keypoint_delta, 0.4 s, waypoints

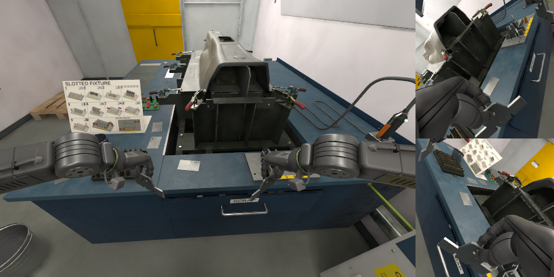R 183 395 286, 0 100 1, -50 -1 86, 0, tips 13 33 105, 21 44 106, 5 46 105, -8 36 47, -18 35 43. L -188 394 286, 0 100 0, -50 0 -87, 0, tips 13 -33 104, 20 -46 105, 5 -46 105, -8 -36 47, -18 -35 43. Base. Head 0 40. Camera 1332, 0 65 76, 100 0 0

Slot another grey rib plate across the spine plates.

R500499500502501497498501504t504520492i496489495m500492495r500500500l500500500 L500499500502501505498501497t501483494i499507496m499508496r500500500l500500500 B521381509 E501500
